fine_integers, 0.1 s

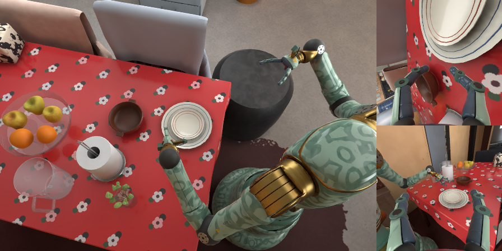R 350 -86 264, 4 100 -7, 100 -5 -9, 83, tips 0 -50 96, 0 49 97. L 408 289 79, 68 -27 -68, -64 25 -73, 28, tips 0 20 96, 0 -19 96. Camera 80 382 959, 33 -19 -92, -52 -85 -1
35025,-8624,26408,-13333,-11721,-11441,8320,0,-4950,9645,0,4899,9687,40810,28910,7902,-14274,20892,-9080,2837,0,2002,9639,0,-1925,9644

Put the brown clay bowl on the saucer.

35019,-8623,26399,-13326,-11725,-11449,8320,0,-4950,9645,0,4898,9687,42655,30548,8319,-15639,19347,-8501,2866,0,2049,9632,0,-1942,9581
